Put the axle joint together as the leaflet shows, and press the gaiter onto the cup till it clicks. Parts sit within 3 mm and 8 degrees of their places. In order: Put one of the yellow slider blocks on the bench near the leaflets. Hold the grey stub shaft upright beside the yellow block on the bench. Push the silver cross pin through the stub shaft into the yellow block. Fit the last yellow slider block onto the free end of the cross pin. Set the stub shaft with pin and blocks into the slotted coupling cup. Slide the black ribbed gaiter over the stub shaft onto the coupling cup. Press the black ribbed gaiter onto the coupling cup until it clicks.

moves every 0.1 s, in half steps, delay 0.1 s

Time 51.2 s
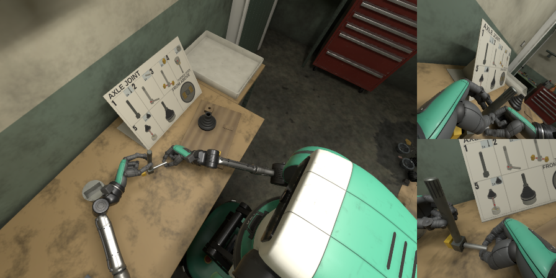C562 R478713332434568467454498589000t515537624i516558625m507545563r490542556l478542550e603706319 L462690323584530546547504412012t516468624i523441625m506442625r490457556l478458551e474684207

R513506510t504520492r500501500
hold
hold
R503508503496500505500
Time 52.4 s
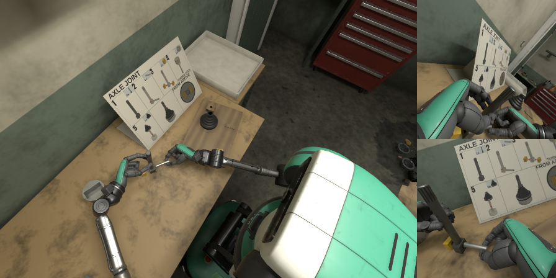C562 R480713333429562466454496589000t516537624i516558625m507545563r490543556l479542550e607706318 L462690323584530546547504412012t516468624i524441625m505441625r490457556l478458551e475684207

hold
R502522501493500501500
R504524500494500498500
R504524502
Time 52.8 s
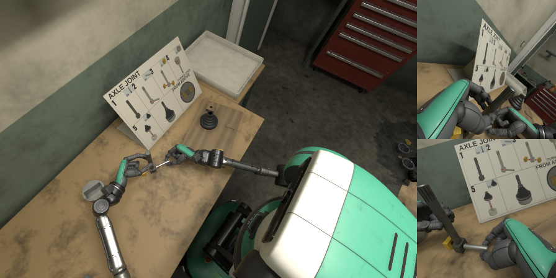C562 R480713333430563467454496589000t514537624i516558625m507545563r490543556l479542550e607706318 L462690323584530546547504412012t516468624i524441625m505441625r490457556l478458551e475684207

hold
hold
R506520502492504503500 Lt500480493
R506518502492508503500
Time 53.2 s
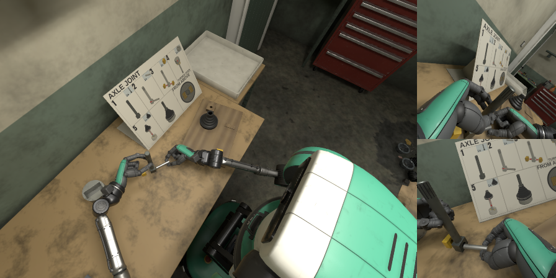C562 R480713332431565467454496589000t514537624i516558625m507545563r490543556l479542550e606706318 L462690323584530546547504412012t515468624i524441625m505441625r490457556l478458551e475684207

R506518502492510503500
R504516502492510503500
R498516499
R493514497494504504500
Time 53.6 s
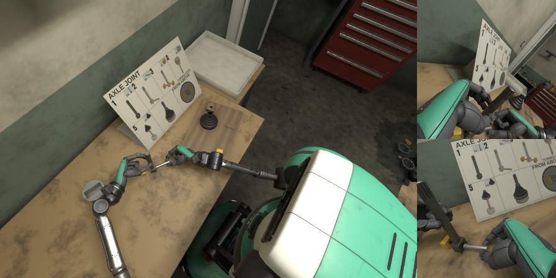C562 R480714332430565470459497591000t514537624i516558625m507545563r490543556l479542550e606707314 L462690323584530546547504412012t515468624i524441625m505441625r490457556l478458551e474684207

R489514495
R487514494
R487514494
R488516493
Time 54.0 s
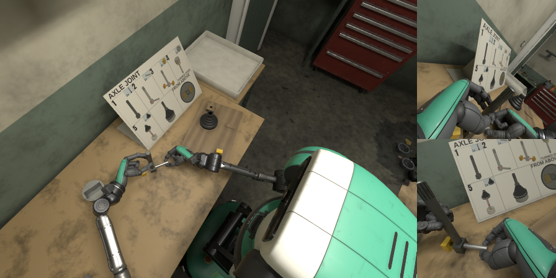C562 R479714332428564471461498592000t515538624i516558625m507545563r490543556l478542550e604708312 L462690323584530546547504412012t515468624i524441625m505441625r490457556l478458551e475684207

hold
L497502501
hold
hold
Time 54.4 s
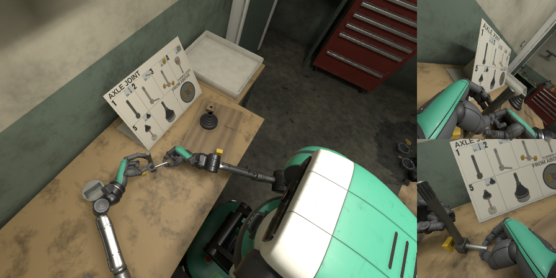C562 R478714331428563471461498592000t515538624i516558625m507545563r490543556l478542550e603708312 L462690323584530546547504412012t515468624i524441625m505441625r490457556l478458551e475684207

R503516499
R509516504
R517516507
R522514509
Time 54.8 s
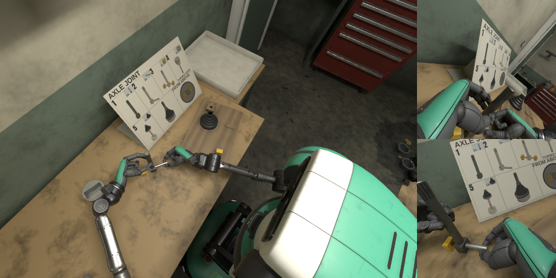C562 R478714331428563471461498592000t515538624i516558625m507545563r490543556l479542550e604708312 L462690323584530546547504412012t515468624i524441625m505441625r490457556l478458551e474684207

hold
hold
hold
Rt500519492i504480492
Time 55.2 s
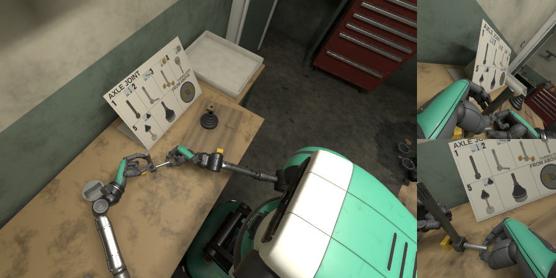C562 R480714332428563471461498592000t516537624i516558625m507545563r490543556l479542550e606707312 L461690323584530546547504412012t515468624i524441625m505441626r490457556l478458551e474684207

R506514507497500501500
R507512509499498497500e508496517
R508510512501496494500
R507506514501494492500
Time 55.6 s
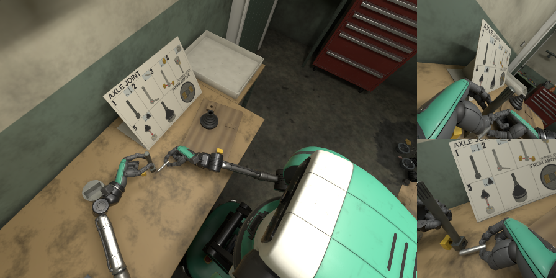C562 R480714332429564471460498592000t515539623i526557625m507545563r490543556l478542550e606707314 L462690323584530546547504412012t515468624i524441625m505441626r490457556l478458551e475684207

R506504511503494493500t502518493
R503504508502496494500i494480491
hold
Rt505517493i492481490
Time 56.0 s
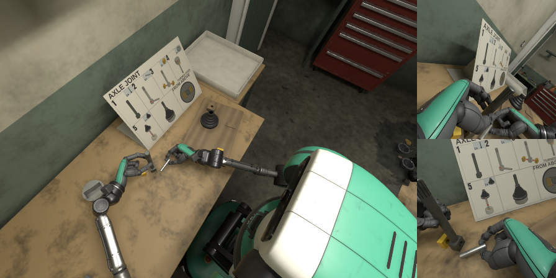C562 R481714334433568470457498590000t515539623i528556625m507545563r490543556l478542550e606706318 L462690324584530546547503412012t515468624i524441625m505441626r490457556l478458551e474684207

Rt503517493i489487494
R503508503501502498500
R504508502501506498500t503516494i498480492
R502506501500510500500t501516494i503477490
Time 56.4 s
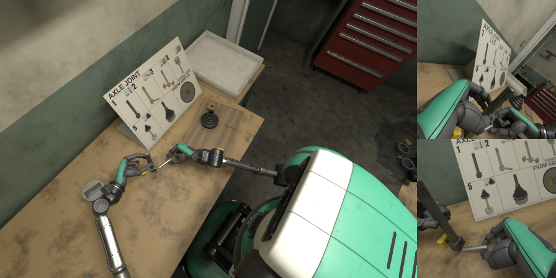C562 R482714334433568470457498590000t514539623i516560626m507545563r490543556l478542550e606706318 L462690323584530546547503412012t515468624i524441625m505441626r490457556l478458551e474684207

R501506498497510501500t500516493i504476489
R501506498497512501500t499517493i497480491
R503508499500512500500i494485493
R503508499500512500500i501480491
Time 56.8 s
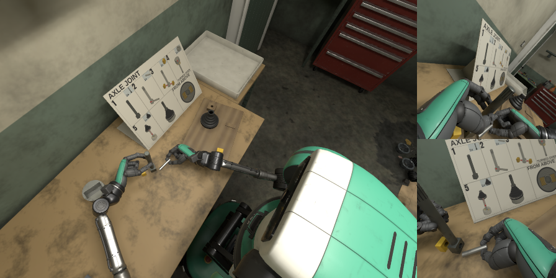C562 R481713334430567474464498593000t512539623i518558625m507545563r490543556l478542550e605707313 L462690323584530546547503412012t515468624i524441625m505441626r490457556l478458551e474684207

R502508496498512499500t499517494i504477490e498502484
R502508496498512499500e499500493
R501508498500512500500t498516493i503478490e500502496
R501508498499512502500t497515494i500479491e498502495
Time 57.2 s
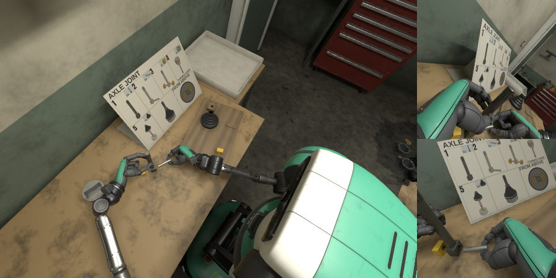C562 R482713334428566479471499596000t513539623i518559626m507545563r490543556l478542550e604708310 L462690323584530546547503412012t515468624i524441625m505441626r490457556l478458551e475684207

R500508496497512501500e498502495
R500508496498512499500t496516493i504477490e497500497
R502510496498512499500e497500497
R502510496500512500500e497500497
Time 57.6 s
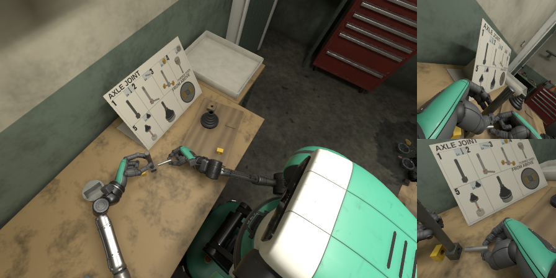C562 R482713334425565486481499598000t512539623i516559625m507545563r490543556l478542550e604708309 L462690324584530546547503412012t515468624i524441625m505441626r490457556l478458551e474684207

R501510498500512500500t498514494i499480491e496500498
R503510499499512497500i498483492e496500500
R503512499499512497500e496500500
R503512499498512499500i499481491e496502500 Lt502480493i498511496m501509496
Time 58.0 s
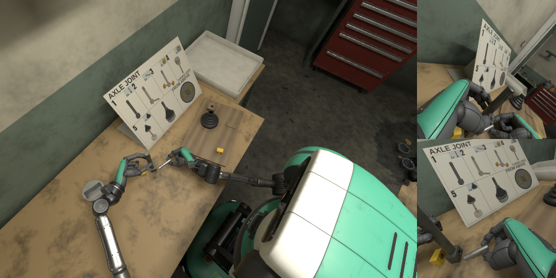C562 R481713333423563492489499599000t509540622i520557625m507545563r490543556l478542550e602708309 L462690323584530546547504412012t515468624i524441625m505441626r490457556l478458551e475684207

R503512499498512499500i498483492e495502502
R501512498498512499500e495500502
R502512496498512499500i503478490e493500501
R502512496499512497500e493500501
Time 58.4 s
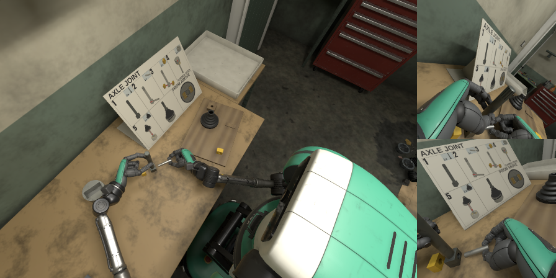C562 R482713333422562499499500600000t509540622i518558625m507545563r490543556l478542550e601708309 L462690323584530546547503412012t516468624i524441625m507441625r490457556l478458551e474684207

R502512496499512497500i498482492e490500502
R501512498498512499500t508515495i494486494e492498503
R503514499498512499500e491500505
R502514496498512499500i500481492e491500505
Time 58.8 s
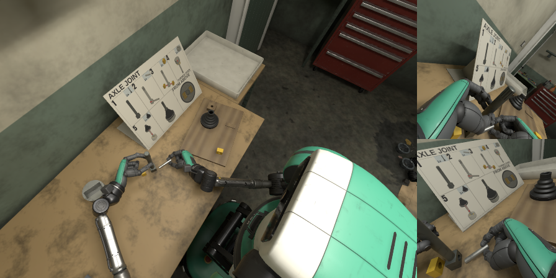C562 R482712333421562505507501600000t508542621i519557625m507545563r490543556l478542550e599708310 L462690323584530546547503412012t516468624i524441625m507441625r490457556l478458551e475684207

R500512496498510499500t506514495i503478491e488500503
R498510495498510499500e488498503
R498510495499512502500t503516494i504478490e486498503
R498510495499514502500e486498503
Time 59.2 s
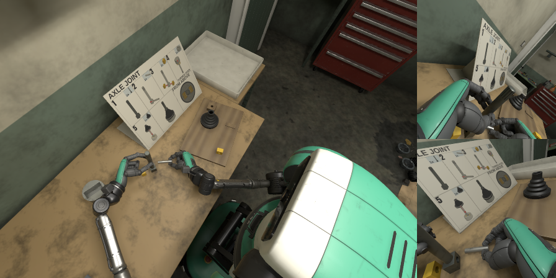C562 R482713333422562511515501599000t511540623i517559626m507545563r490543556l478542550e596708311 L462690324584530546547503412012t516468624i524441625m507441625r490457556l478458551e474684207

R499510497497514501500t502517493i503483492e486498503
R499510497497512501500e488498503
R499512497497510501500t502517493i501486494e488498503
R499512497497510501500t502513495i498489495e489500504
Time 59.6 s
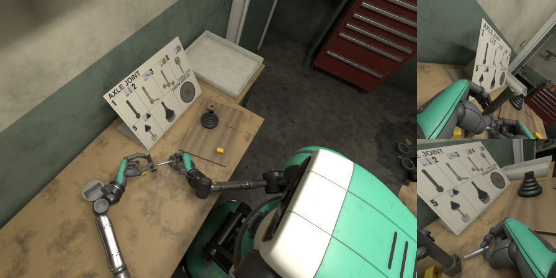C562 R482713332423561518524502597000t510544621i521552623m507545563r490543556l478542550e593708312 L462690323584530546547503412012t516468624i524441625m507441625r490457556l478458551e475684207

R501512498t507508497i497492496l500500501e494500504
Rt507502500i497496498m500500501r500500501l501499501
R502516501499502497500t507497502i498501500m500500503r500499502l501499502
Ri499503502m500499504r500499503l501499503
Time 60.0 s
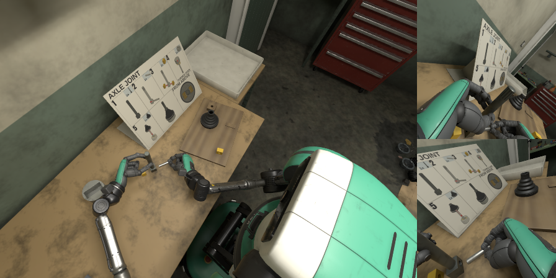C562 R482712332422559521528503596000t509545621i518549622m507545563r490543556l478542551e591707313 L462690323584530546547504412012t516468624i524441625m507441625r490457556l478458551e475684207

Rm500499504r500499503l500499503
Rr500499503l500499503
R497518503497500501500t506502500m499500502e503498508
R494518504495500507500e506496516
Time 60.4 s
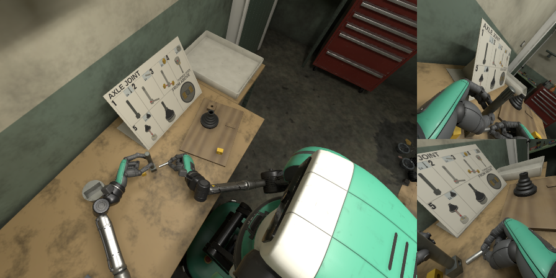C562 R482712332422559522529503596000t509541622i518547621m507544567r490541560l479540554e591707312 L462690323584530546547504412012t515468624i524441625m507441625r490457556l478458551e475684207

R492518503492500508500i499504502m500500501e507496518
R492520503492500509500t506503500l500500501e507498518
R490520502493498512500
R490522502494498513500t506503500i499501500
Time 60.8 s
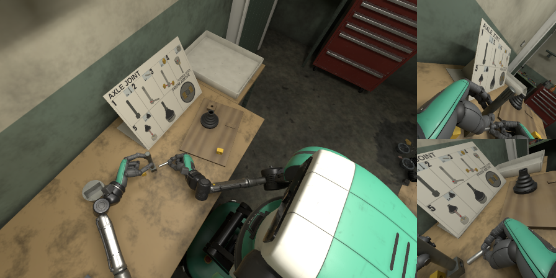C562 R482712332420556520529508595000t510542622i518549623m506544569r490541561l480540554e592707316 L462690323584530546547504412012t515468624i524441625m507441625r490457556l478458551e475684207

R488522502494500515500t506504499i500499499
R487524501494500515500t506505499i500497499m500500499l499501501
R482524497494500513500t506506499i500496499r500501499
R478524495t506507498i501495498m500500498l499501500
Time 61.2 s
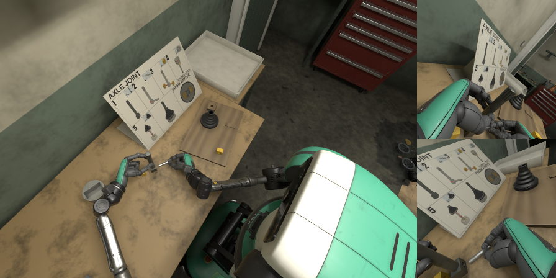C562 R481711332417552517528513595000t510543622i517550623m507544569r490541561l480539554e593707316 L462690323584530546547504412012t515468624i524441625m507441625r490457556l478458551e475684207

R476526494t506508497i501493497r499501499 Lt503480493m499510496
R479526493t507510497i502492497r499500499l499501500
R482526492t507507498i501495498m500500499
R482526492t506502500i499500500l499500501
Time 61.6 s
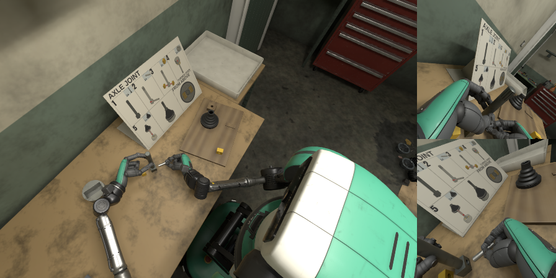C562 R479711331416552516527514595000t509544622i518550623m507544567r490541559l480540552e591707315 L462690323584530546547504412012t515468624i524441625m507441626r490457556l478458551e475684207

Rt506498501i499502501l499500502
Ri499502501m500500501r500500501l498500502
Rr501500501
Rt504500500i500501500l498500502
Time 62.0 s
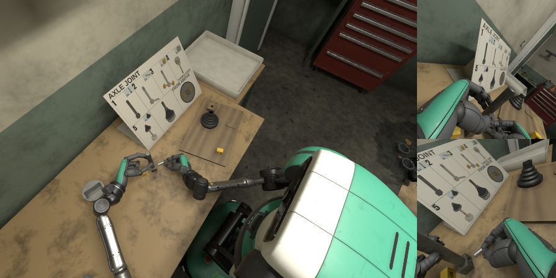C562 R478711331416552516527514595000t511542623i517552624m507544566r490541559l480540552e590707315 L462690323584530546547504412012t515468624i524441625m507441626r490457556l478458551e475684207

Rm500500501l498500502
R497524503r500500501
R506524507
R513524510
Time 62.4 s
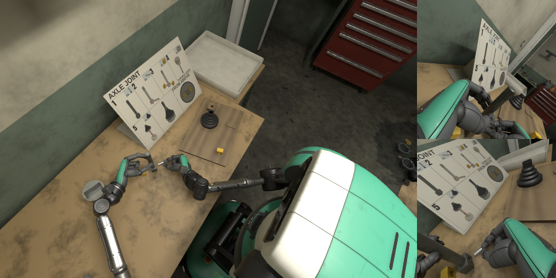C562 R478712331416552516527514595000t513541623i517553624m507544568r492541560l479540553e590707315 L462690323584530546547504412012t515468624i524441625m507441626r490457556l478458551e475684207

R519524512r501500500
R517524512l497501503
Rt502502500i500499500
hold
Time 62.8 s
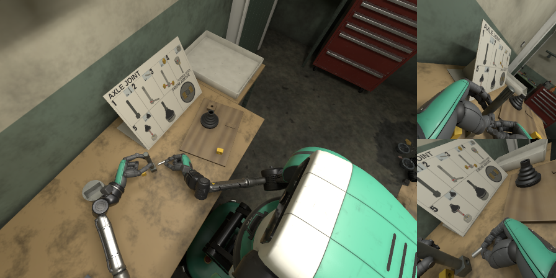C562 R479712331415551516527515595000t513541623i517553624m507544568r492541560l479539552e592707315 L461690323584530546547504412012t516468624i524441625m507441626r490457556l478458551e474684207

hold
hold
R512522507498498510500
R515522504496496514500e538498514
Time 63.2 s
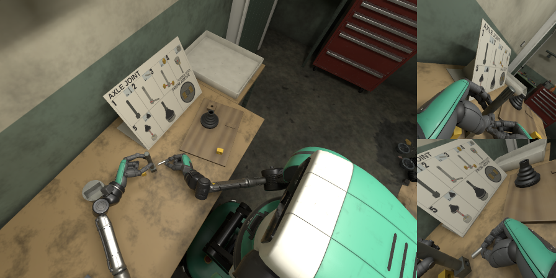C562 R479712331415551517527515595000t513542623i517553625m507544568r492541560l479539552e593707315 L462690323584530546547504412012t516468624i524441625m507441626r490457556l478458551e475684207

R518522503496496515500e541498515
R518524503493498517500
R518524503494498515500
R519526502494498513500l497501503
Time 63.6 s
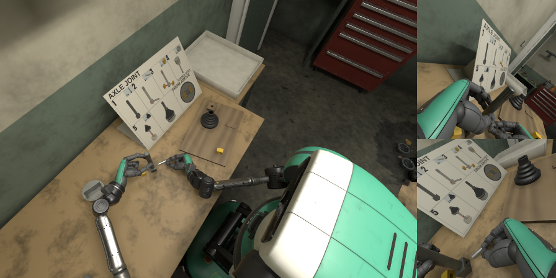C562 R481711331411544513524520595000t513542623i517553625m507544568r492541560l479539552e597707317 L462690323584530546547504412012t516468624i524441625m507441626r490457556l478458551e475684207

R517526501495498511500
hold
R510528502r501501501
hold
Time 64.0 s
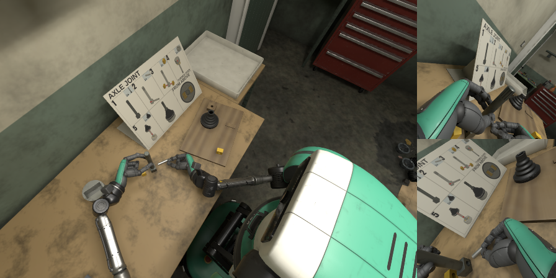C562 R482710331409540510521523595000t513542623i517553625m507544568r492541560l478539552e600707317 L462690323584530546547504412012t516468624i524441625m507441626r490457556l478458551e475684207

hold
R511528500497502507500
R512530498494500513500
R511530496492500514500r501500500l497501503
R509532493492500514500
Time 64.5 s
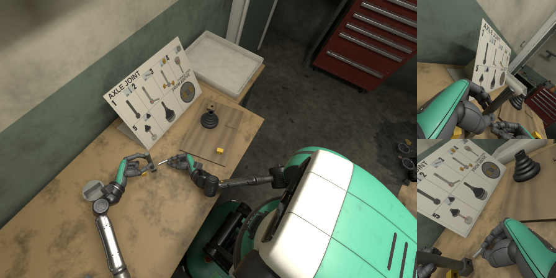C562 R482709331407536509519525595000t513542623i517553625m507544568r493541560l478539552e601707317 L462690323584530546547504412012t516468624i524441625m507441626r490457556l478458551e475684207

R509532493492500514500
R508534491492500514500
R508534491489500515500r502500500
R509536489488500517500e530502480
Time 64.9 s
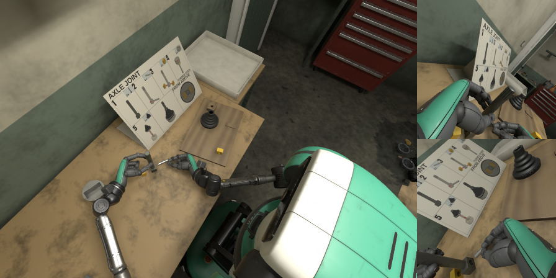C562 R483709331405532506516529594000t513542623i517553625m507544568r493541561l477539553e603706318 L462690323584530546547504412012t516468624i524441625m507441626r490457556l478458551e475684207

Rl498501502
R497500501500500500500l498501502
Rl498501502
Li498510497m499510495
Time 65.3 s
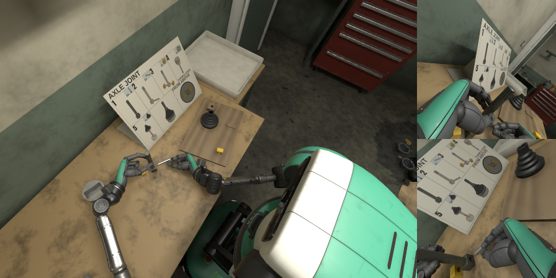C562 R483709330406534502513530594000t513542623i517553625m507544568r494541561l475540553e604706318 L462690323584530546547504412012t516468624i524441625m507441626r490457556l478458551e475684207

R503502499r501500499
hold
hold
R501488498499500502500t502498501i500502501m500500506r501498505l500499506
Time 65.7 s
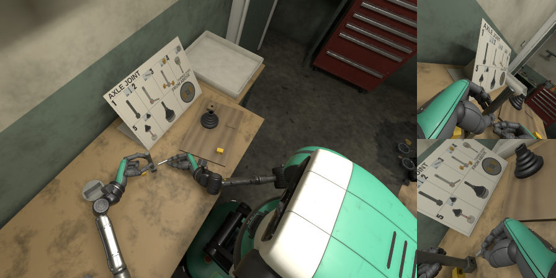C562 R482708330405531504514530594000t513542623i517553625m507544568r494542561l474540554e604707317 L462690323584530546547504412012t516468624i524441625m506442625r490457556l478458551e475684207

R500468500500498500500t502502501i500498501
R498466504504492491500r501499503
R498482506510486476500t501506498i501493497e481490533
R495494507517480466500t502515495i503484494m500500497r501499497l501502499e474486545
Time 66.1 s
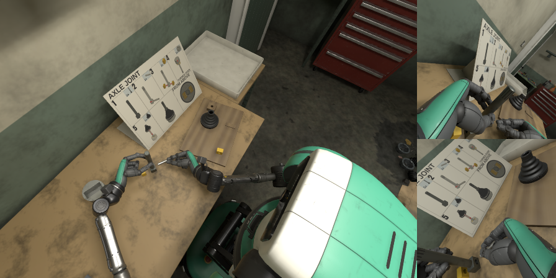C562 R482703331407536501512528595000t514541625i517553626m507544574r495540567l473538558e603706318 L462690323584530546547504412012t516468624i524441625m506442625r490457556l478458551e475684207

R494500508519474460500t501511496i501489496l501502497e470484546
R492504508519472456500t500504499i499495499m500500497r501499497l500502497e464482543
R492504508519472456500m500500497r501499497l500502498e458478543
R493502506519474456500i501495498m500500497l501501499e455476539
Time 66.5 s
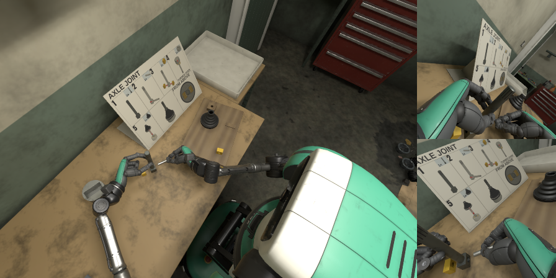C562 R481704332423563491499513599000t514542624i517553626m507544570r495539564l472540554e596703328 L462690324584530546547504412012t516468624i524441625m506442625r490457556l478458551e474684207

R491504505520474454500r500500498l501500500
R489504504520472454500t501504498l501500501
R491506505519472456500
R491506505519472456500r500501499l501500501
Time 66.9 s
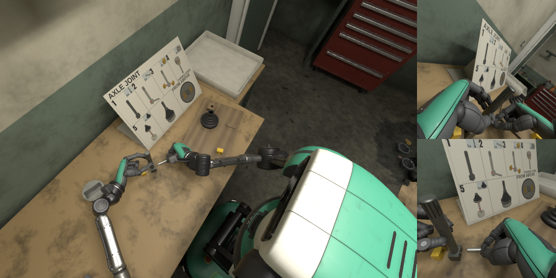C562 R481706333451586489482502598000t514542624i517552626m507544568r495540562l472540554e586698335 L462690324584530546547504412012t516468624i524441625m506442625r490457556l478458551e475684207

R489506504519472456500i500496499
R489506504518474458500i501496499
R490506502517476460500i501496499
R492504503514480467500l501501501
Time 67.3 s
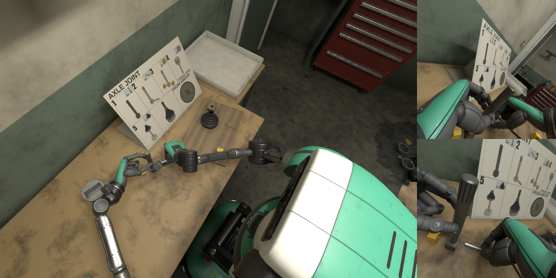C562 R480708334483598495462498593000t514542624i517553626m507544568r495541562l473539554e574692339 L462690324584530546547504412012t516468624i524441625m506442625r490457556l478458551e475684207

R495504502509486478500
R499502502506492487500
Rl501500501
hold
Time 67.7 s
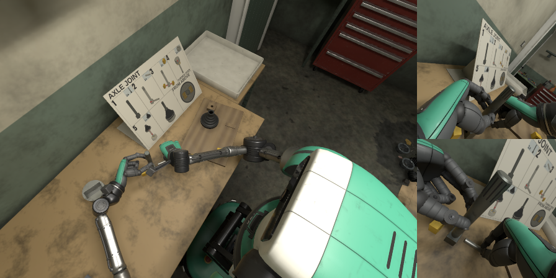C562 R479708335499600500454499589000t514542624i518553626m507544568r495541562l473540554e568688340 L462690323584530546547504412012t516468624i524441625m506442625r490457556l478458551e475684207

Rt501503499
hold
Ri500497499l501501500
R500500500
R499502502r500500499
Rl501500501
hold
Rr500501499
hold
Rt501503499i501499500r501500500l500500501
Rt500493501i499510502m500500501r501500500l500500501
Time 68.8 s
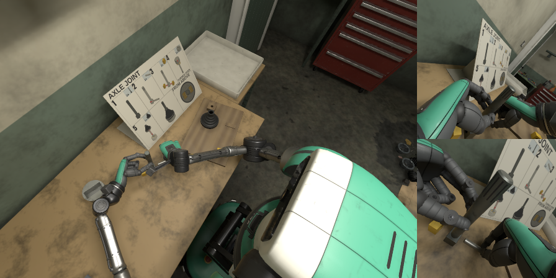C562 R479709335498600500454499589000t514541624i517553626m507544568r494542561l474540555e568687340 L462690323584530546547504412012t516468624i524441625m506442625r490457556l478458551e475684207

Rt500477503i498530502m500500502r501500501
Rt501459502i498542500m500500505r501499502l501500501
Rt501456498i499542496m499500505r500499502l501500502
Rt501468495i500526495m500499503r500499502l501499503
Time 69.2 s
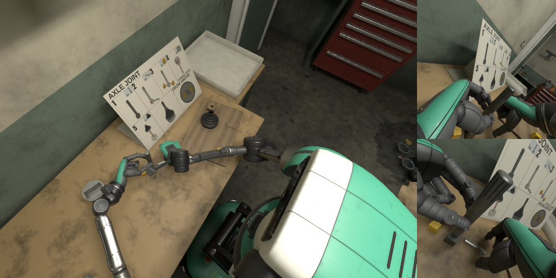C562 R479709335498600500454499589039t515511627i516586628m507544571r495541563l473539555e568687340 L462690323584530546547504412012t516468624i524441625m506442625r490457556l478458551e475684207

Rt500484496i500514496m500500502r500499502 Lt501480493
Ri500506498
Rl500501502
hold
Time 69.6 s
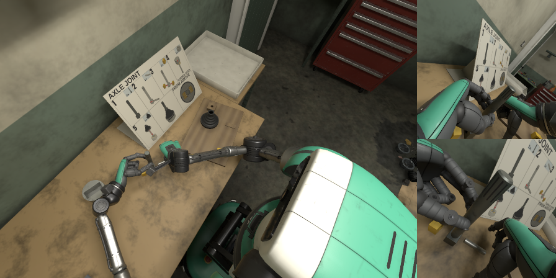C562 R479709335498600500454499589072t515488623i516606624m506544574r495540565l473538558e568687340 L462690323584530546547504412012t516469624i524441625m506442625r490457556l478458551e475684207

hold
Rr501500500
Rt500502501i499499500r500500501l502501501
Rt500513502i499494502
Rt500516501i499489502
Rt500514497i500485499
